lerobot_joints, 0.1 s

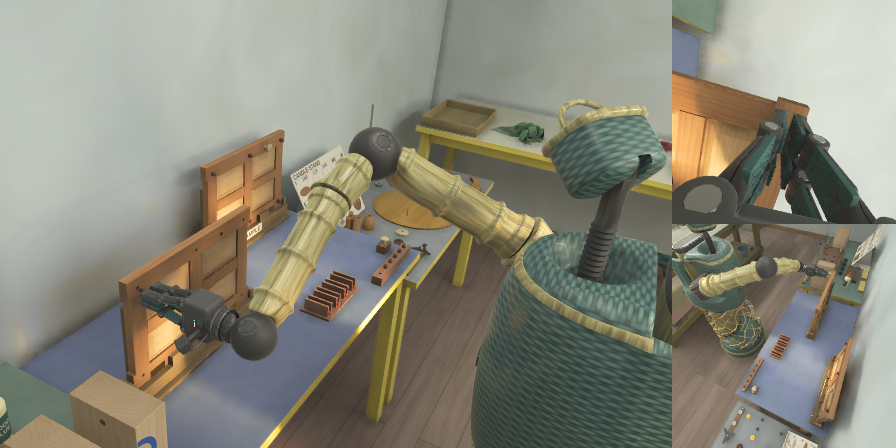R joints 117 -9 63 96 28 91 31, 790 310 299, 100 -1 -1, 1 0 100, 6. Torso joints 528. Base. Camera 88 1049 995, 36 -81 -46, -89 -45 8
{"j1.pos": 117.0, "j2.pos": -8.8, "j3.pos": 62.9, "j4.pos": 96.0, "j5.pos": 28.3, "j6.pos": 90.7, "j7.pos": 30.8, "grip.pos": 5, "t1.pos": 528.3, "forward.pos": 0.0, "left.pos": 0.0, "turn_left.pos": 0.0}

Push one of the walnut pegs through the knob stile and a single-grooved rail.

{"j1.pos": 116.9, "j2.pos": -8.8, "j3.pos": 62.6, "j4.pos": 95.6, "j5.pos": 28.0, "j6.pos": 90.3, "j7.pos": 30.9, "grip.pos": 0, "t1.pos": 528.3, "forward.pos": 0.0, "left.pos": 0.0, "turn_left.pos": 0.0}
